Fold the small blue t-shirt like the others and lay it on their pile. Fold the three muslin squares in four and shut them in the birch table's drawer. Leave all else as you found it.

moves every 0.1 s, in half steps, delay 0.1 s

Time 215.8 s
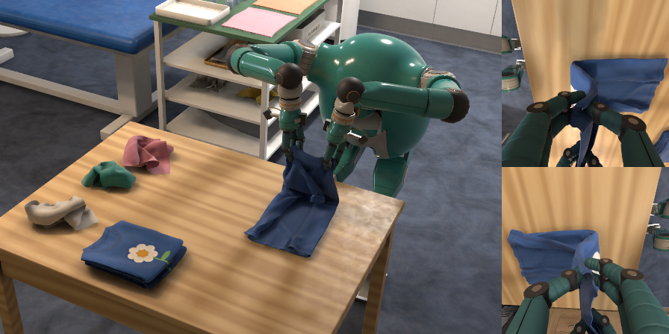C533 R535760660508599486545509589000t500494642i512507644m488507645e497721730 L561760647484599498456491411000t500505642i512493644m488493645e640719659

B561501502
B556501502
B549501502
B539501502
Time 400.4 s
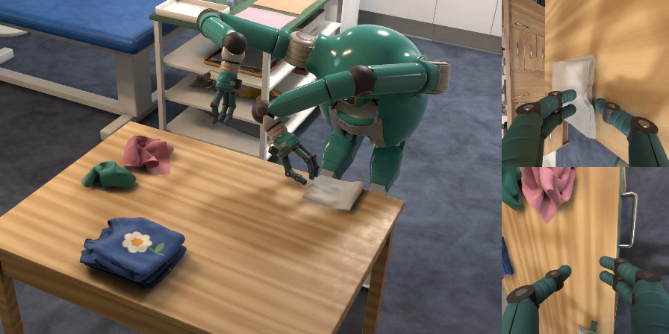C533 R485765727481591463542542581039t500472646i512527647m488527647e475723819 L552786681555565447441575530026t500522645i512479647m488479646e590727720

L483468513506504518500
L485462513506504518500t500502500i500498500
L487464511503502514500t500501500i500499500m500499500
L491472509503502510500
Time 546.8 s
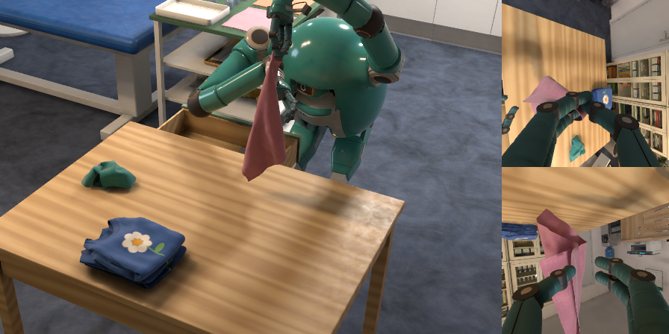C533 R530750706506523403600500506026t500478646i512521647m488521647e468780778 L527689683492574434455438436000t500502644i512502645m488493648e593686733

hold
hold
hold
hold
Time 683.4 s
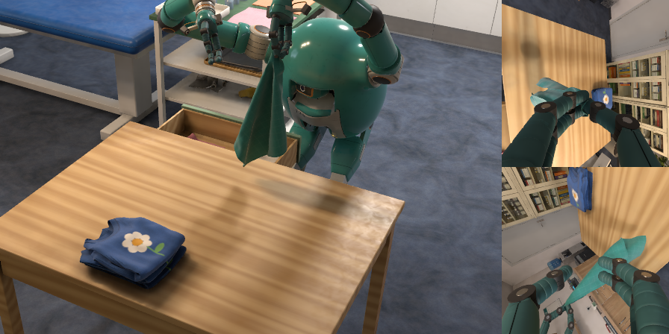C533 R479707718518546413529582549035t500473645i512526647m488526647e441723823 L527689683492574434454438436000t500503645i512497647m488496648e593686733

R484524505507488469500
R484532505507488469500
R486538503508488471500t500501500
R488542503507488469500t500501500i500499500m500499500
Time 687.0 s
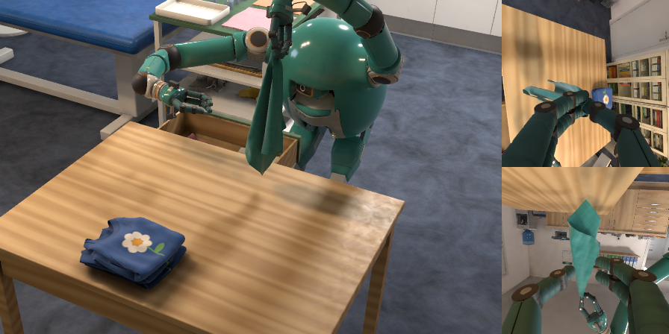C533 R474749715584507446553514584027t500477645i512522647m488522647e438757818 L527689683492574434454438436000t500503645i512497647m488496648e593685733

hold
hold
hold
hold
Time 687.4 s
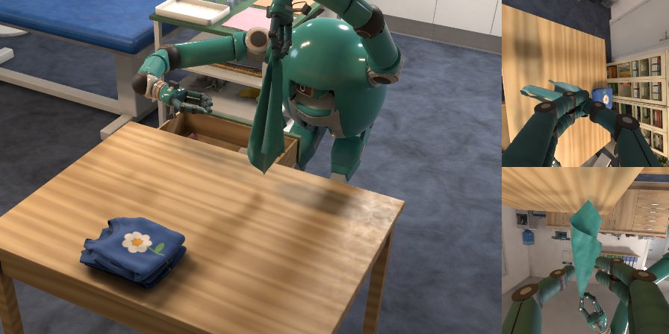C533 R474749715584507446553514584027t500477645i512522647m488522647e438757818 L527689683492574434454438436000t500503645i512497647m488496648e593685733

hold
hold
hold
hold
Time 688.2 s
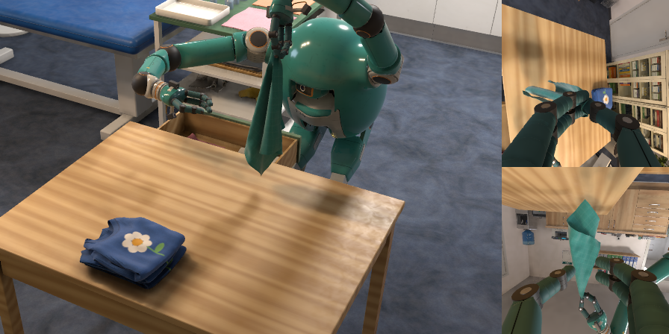C533 R474749715584507446553514584027t500477645i512522647m488522647e438757818 L527689683492574434454438436000t500503645i512497647m488496648e593685733

hold
hold
hold
hold
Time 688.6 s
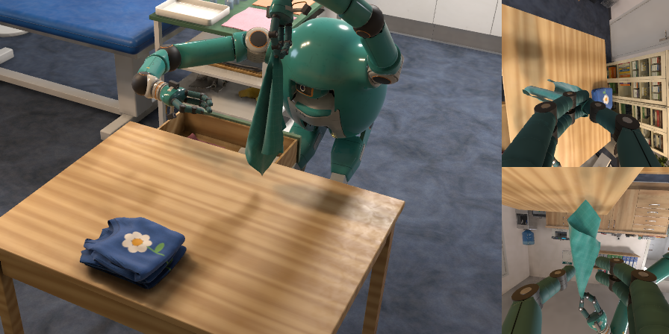C533 R474749715584507446553514584027t500477645i512522647m488522647e438757818 L527689683492574434454438436000t500503645i512497647m488496648e593685733

hold
hold
hold
hold
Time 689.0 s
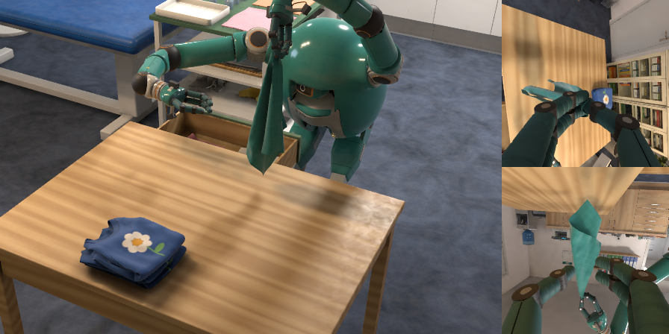C533 R474749715584507446553514584027t500477645i512522647m488522647e438757818 L527689683492574434454438436000t500503645i512497647m488496648e593685733

hold
hold
hold
hold
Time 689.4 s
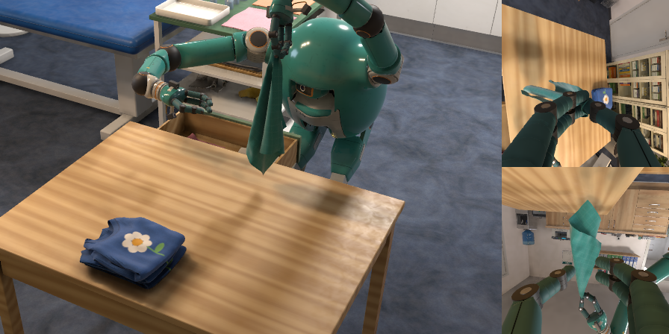C533 R474749715584507446553514584027t500477645i512522647m488522647e438757818 L527689683492574434454438436000t500503645i512497647m488496648e593685733

hold
hold
hold
hold
R508500499502504500500 L500500498500498502500
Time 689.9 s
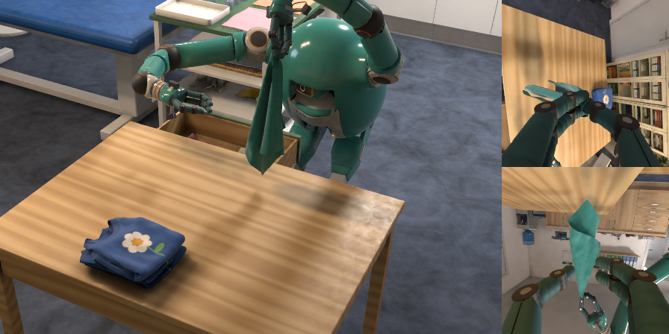C533 R474749715584507446553514584027t500477645i512522647m488522647e438757818 L527689683492574434454438436000t500503645i512497647m488496648e593685733

R514500499502508500500 L500500496500496504500
R522498496504512500500 L500502496501494506500
R526498496504516500500 L497502494501494508500
R530500495504518500500 L497502492501492510500
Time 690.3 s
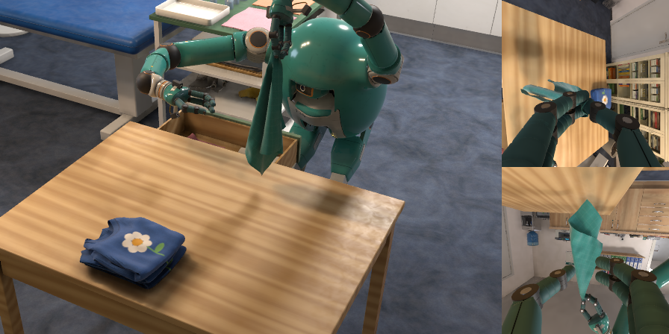C533 R477749714581508442557513581027t500477645i512522647m488522647e438756821 L527689682492574434458437435000t500503645i512497647m488496648e593686732

R530500495504518498500 L497500494503492512500
R530500495506518497500 L497500494503492510500
R530500495506518499500 L497500494501492510500
R532498493504518502500 L497502494501492510500
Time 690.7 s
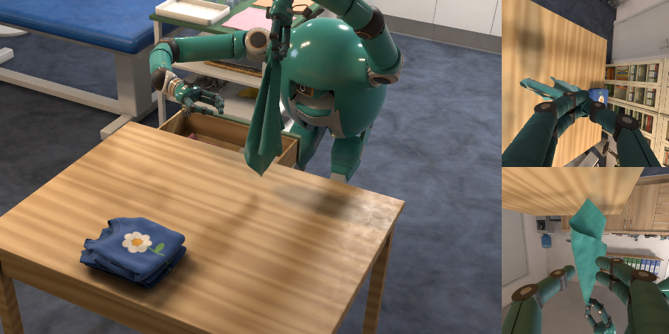C533 R484749712571510430569509572027t500477645i512522647m488521647e437752827 L526689681490575434468435431000t500503645i512497647m488496648e593686732

R532500493504518500500 L499502494501492510500
R532498493506518499500 L497502492501492510500
R530500495506518499500 L497502492501492510500
R532498495504518500500 L497502494503492510500
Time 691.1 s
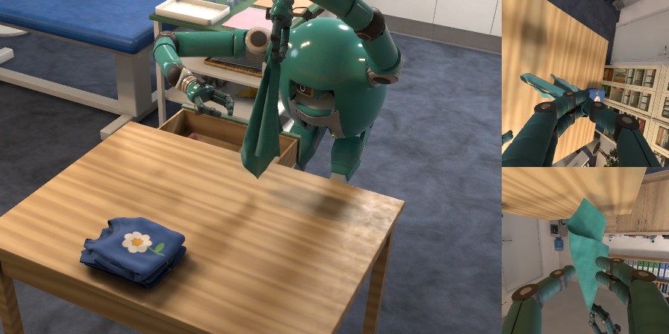C533 R490749711562512423577507563027t500478645i512522647m488521647e436748828 L526690679489574434476433429000t500503645i512497647m488496648e594687731

R532500495504518500500 L497500494503492510500
R526500496504514502500 L498500496501492508500
R520498496504510502500 L500502496501494506500
R518500496504510500500 L500502496501496506500
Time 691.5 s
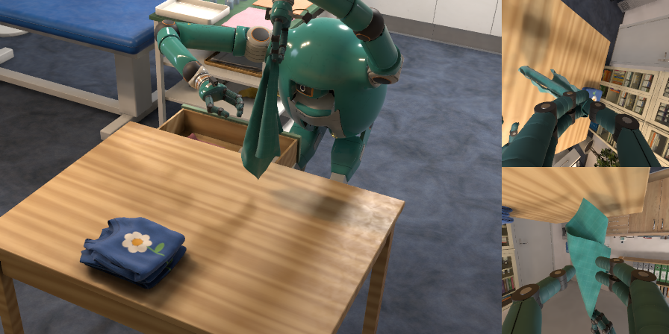C533 R496749710552515416585505553027t500478645i512522647m488521647e438734827 L525690678488574434486433427000t500503645i512497647m488496647e593687731

R518500496502510500500 L500500496501496506500
R518500498502510502500 L498500496501496506500
R518500498504512502500 L498500496501494506500
R520500496506514499500 L497500494501494508500
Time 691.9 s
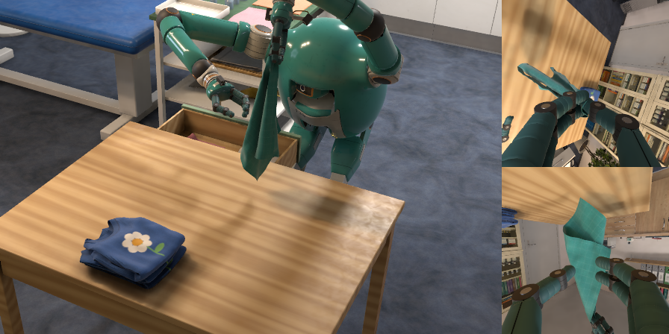C533 R500749709545516412589503546027t500478645i512522647m488521647e441720824 L525690677486574434491433426000t500503645i512497647m488496647e594688730

R524502494506516499500 L497500494501494510500
R528502494504518502500e523456468 L499502494503492510500
R530500493504520502500e523464464 L499502494503492510500
R530502493506520499500e523470462 L497502494501492510500
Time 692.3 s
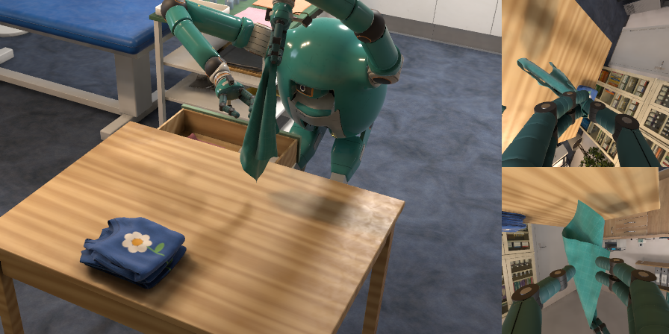C533 R506749708534518408594502535027t500478645i512522647m488521647e446711817 L524690676485574434499434425000t500503645i512497647m488496647e594688729

R532500493506518499500e525474460 L497502494501492510500
R532500493506518499500e523480458 L497502492501492510500
R532498493504518500500e524482454 L497500492501492510500
R530502493504516500500e522488456 L497500494503492510500
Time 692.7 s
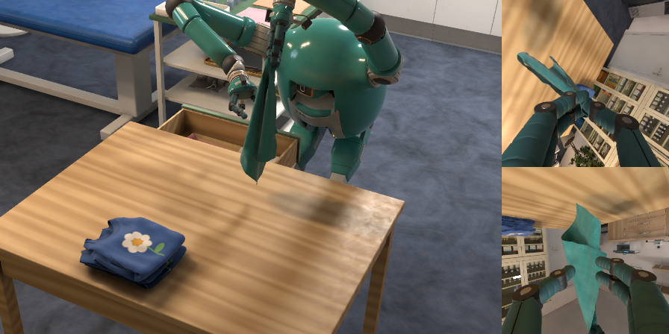C533 R512749706521522405598500522027t500478645i512522647m488521647e452706808 L524691675483573434509434425000t500503645i512497647m488496647e594689729

R524500496504512500500e519494464 L498502496503494508500
R514500497502508500500e512496477 L498502498500496504500
R506498499500504500500e507498489
R502500500e504500496
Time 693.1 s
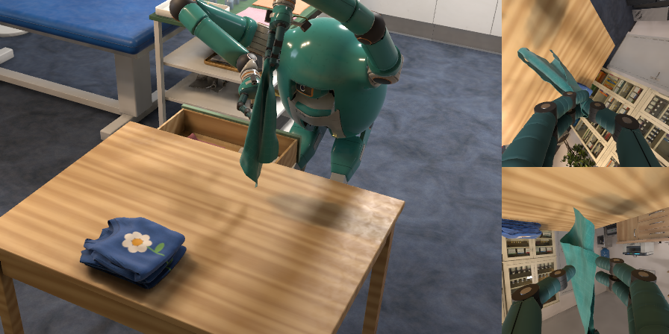C533 R516749705514524404599500514027t500478645i512522647m488521647e454705803 L523691674483573434515436425000t500502645i512497647m488496647e594689729

L500500500
hold
hold
hold
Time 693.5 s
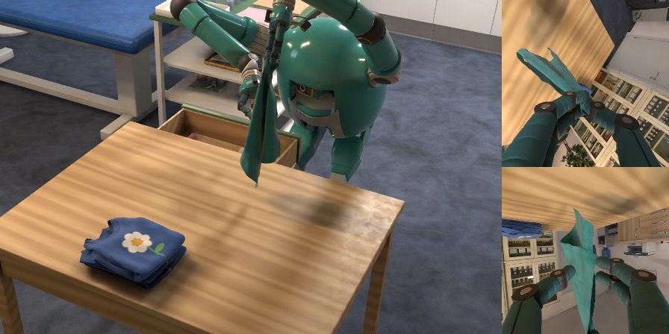C533 R516749705514524404599500514027t500478645i512522647m488521647e455705803 L523691674483573434515435425000t500502645i512497647m488496647e594689729

hold
hold
hold
hold
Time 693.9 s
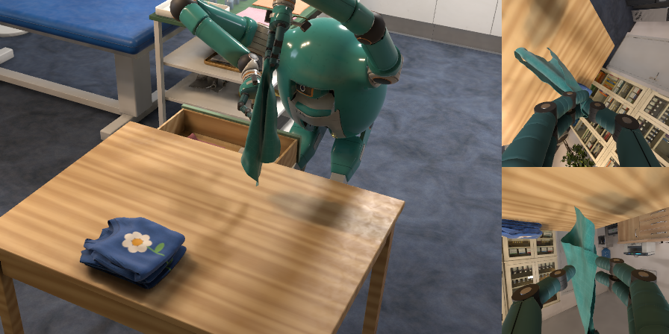C533 R516749705514524404599500514027t500478645i512522647m488521647e454705803 L523691674483573434515435425000t500502645i512497647m488496647e594689729

hold
hold
hold
hold
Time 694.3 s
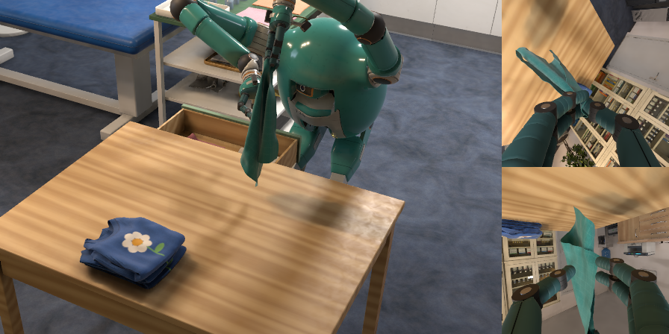C533 R516749705514524404599499514027t500478645i512522647m488521647e454705803 L523691674483573434515436425000t500502645i512497647m488496647e594689729

hold
hold
hold
hold
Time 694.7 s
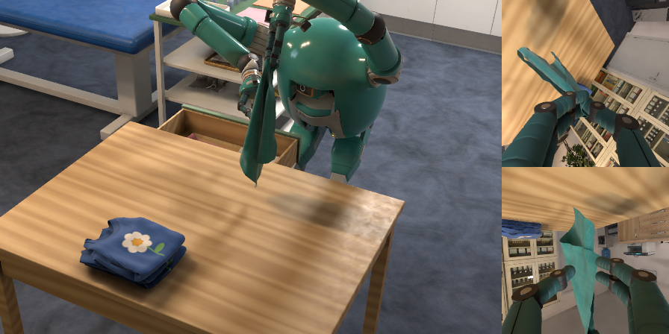C533 R516749705514524404599499514027t500478645i512522647m488521647e454705803 L523691674483573434515436425000t500502645i512497647m488496647e594689729

hold
hold
hold
hold
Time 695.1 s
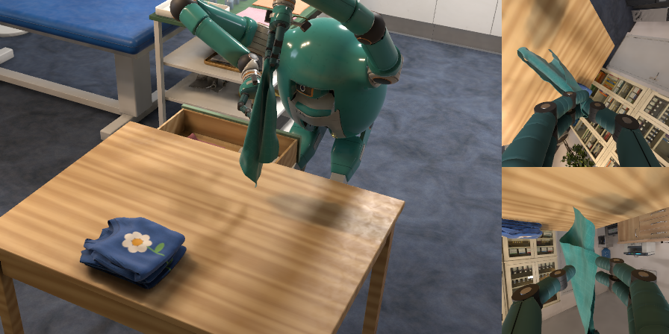C533 R516749705514524404599499514027t500478645i512522647m488521647e454705803 L523691674483573434515435425000t500502645i512497647m488496647e594689729

hold
hold
hold
hold
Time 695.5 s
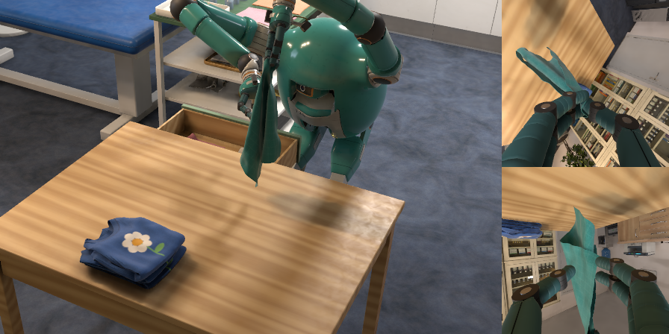C533 R516749705514524404599499514027t500478645i512522647m488521647e454705803 L523691674483573434515436425000t500502645i512497647m488496647e594689729

hold
hold
hold
hold
hold
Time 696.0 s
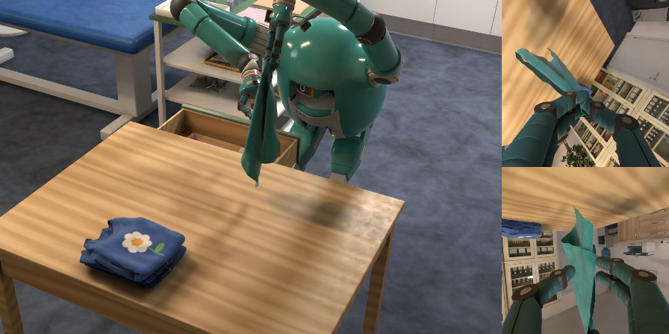C533 R516749705514524404599500514027t500478645i512522647m488521647e454705803 L523691674483573434515436425000t500502645i512497647m488496647e594689729

hold
hold
hold
hold
